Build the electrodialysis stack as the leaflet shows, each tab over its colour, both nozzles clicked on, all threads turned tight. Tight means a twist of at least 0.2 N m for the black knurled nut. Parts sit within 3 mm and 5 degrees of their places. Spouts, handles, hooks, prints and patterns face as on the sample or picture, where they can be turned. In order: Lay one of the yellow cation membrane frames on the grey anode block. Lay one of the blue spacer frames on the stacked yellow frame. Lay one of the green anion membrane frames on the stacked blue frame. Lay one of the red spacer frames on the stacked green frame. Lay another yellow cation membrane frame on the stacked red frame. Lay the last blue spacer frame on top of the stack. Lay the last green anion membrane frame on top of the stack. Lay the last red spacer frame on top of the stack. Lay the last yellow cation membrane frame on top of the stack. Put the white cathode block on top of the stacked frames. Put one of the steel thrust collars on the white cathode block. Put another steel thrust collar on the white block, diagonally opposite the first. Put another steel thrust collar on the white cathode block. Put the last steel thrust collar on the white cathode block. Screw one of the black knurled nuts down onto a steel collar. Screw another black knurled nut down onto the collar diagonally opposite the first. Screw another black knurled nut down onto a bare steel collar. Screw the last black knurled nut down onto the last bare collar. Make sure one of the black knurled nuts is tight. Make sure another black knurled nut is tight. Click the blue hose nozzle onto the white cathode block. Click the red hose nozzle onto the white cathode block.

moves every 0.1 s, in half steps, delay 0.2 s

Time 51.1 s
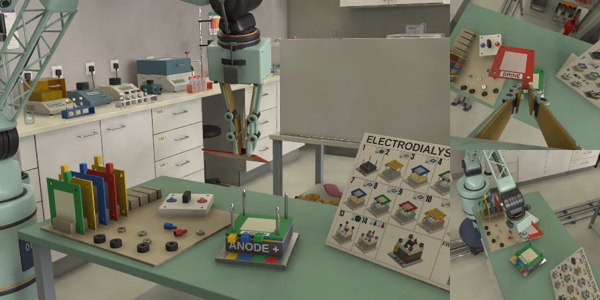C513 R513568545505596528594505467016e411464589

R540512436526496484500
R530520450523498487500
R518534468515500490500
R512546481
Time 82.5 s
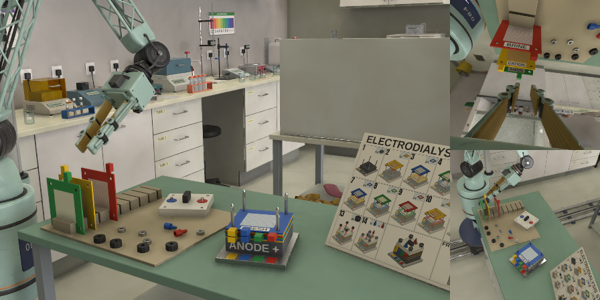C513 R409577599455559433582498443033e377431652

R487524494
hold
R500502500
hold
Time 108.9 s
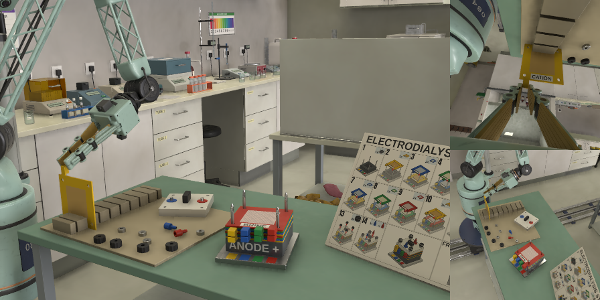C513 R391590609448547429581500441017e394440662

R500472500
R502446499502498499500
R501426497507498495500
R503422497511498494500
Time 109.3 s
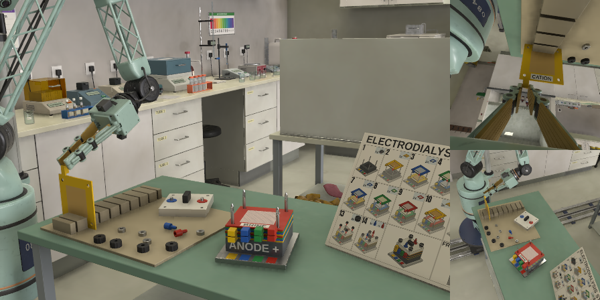C513 R392589609448546429581500441016e393439662

R515428488514498492500
R545446466519494489500
R573468445525494486500
R587484435525494486500
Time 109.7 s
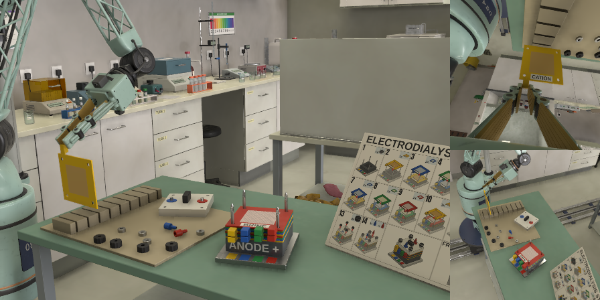C513 R392575608450554432581502442016e368428656

R592494433524492485500
R594496432522490483500
R592496433522490483500
R589500436523490481500
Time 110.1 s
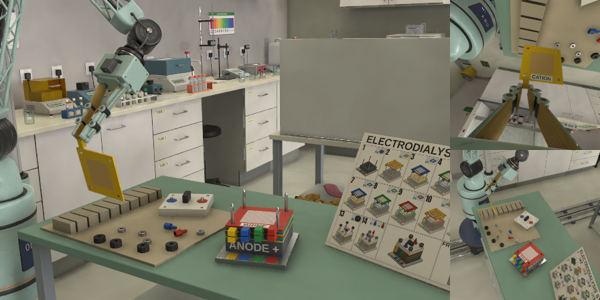C513 R409569596457572446583507444016e360426647

R589504436525490480500
R591504436528490479500
R593506435530490478500
R595506434530492478500
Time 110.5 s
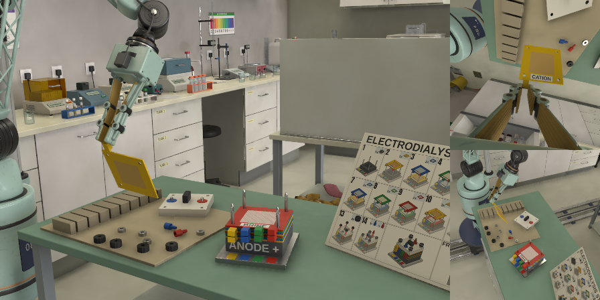C513 R428568583467585459586508449016e362427639

R595506434528492479500
R597506434530492478500
R595508434530494478500
R594508432530494478500
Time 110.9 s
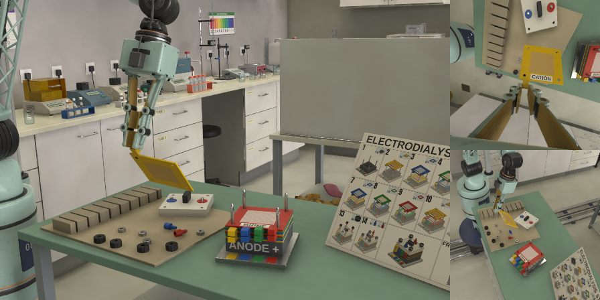C513 R447569570480596479589509456016e369430628

R595508434531494480500
R595508434533494479500
R595510434532494477500
R595510434532494477500
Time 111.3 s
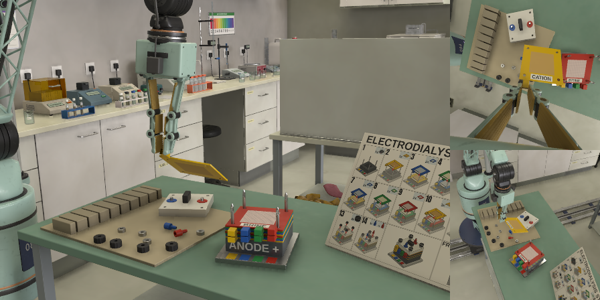C513 R466569557492600502592508462016e380438612

R595508434532496477500
R595510434533496479500
R586512440531496480500
R570516452527496481500
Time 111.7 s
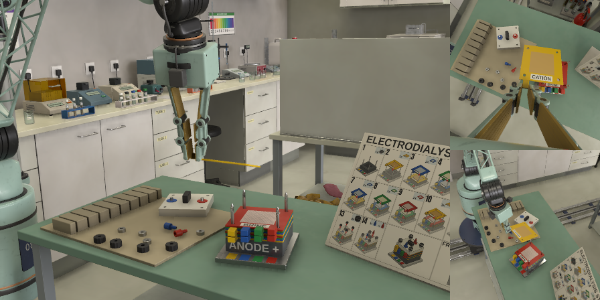C513 R485570544503597524594505467016e393451592

R551524466522498485500
R531538480
R517546489504502494500
R506534498
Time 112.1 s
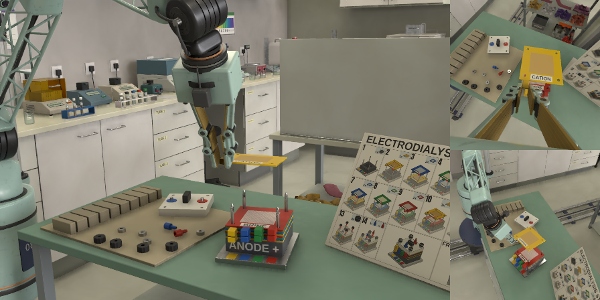C513 R500572534511590543596502472016e404468574

R502516499
R501504502
hold
hold
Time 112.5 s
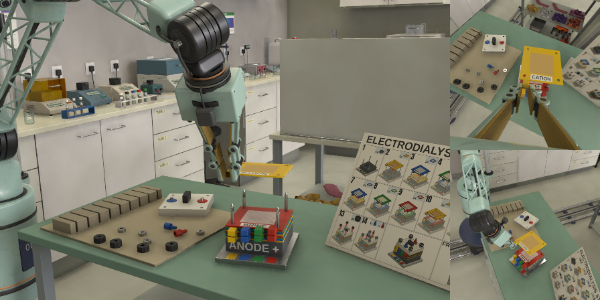C513 R502579533514588545596500471016e406471571

hold
R500526500504500499500
R500550500507500497500
R499568498510500498500
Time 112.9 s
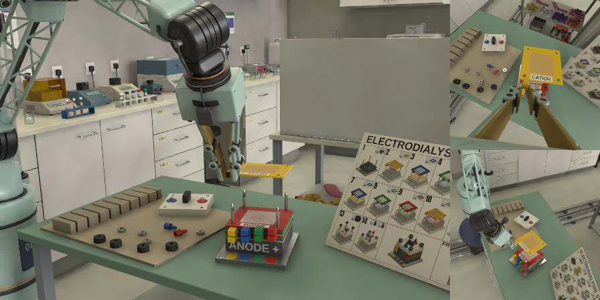C513 R502579533514589544596500471016e406471571

R497562499508500499500
R497554499
R499544498501500497500
R499534498
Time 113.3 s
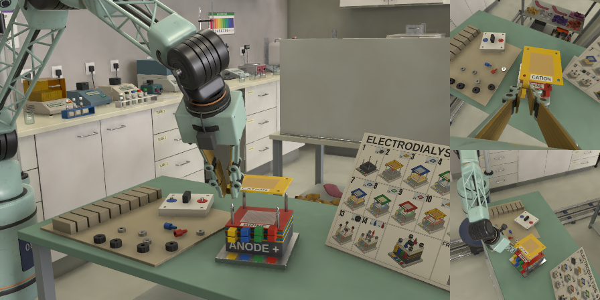C513 R502591533514586549596501471016e408476566

R500532500
R500532500
R500534500
R500540500500502500500
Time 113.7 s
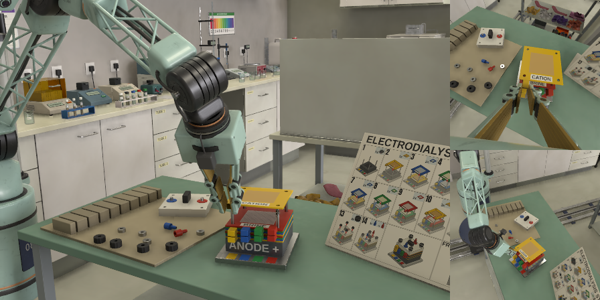C513 R502599533515586550596500471016e410479564

R500542500
R500538500
R500526500
R500512500
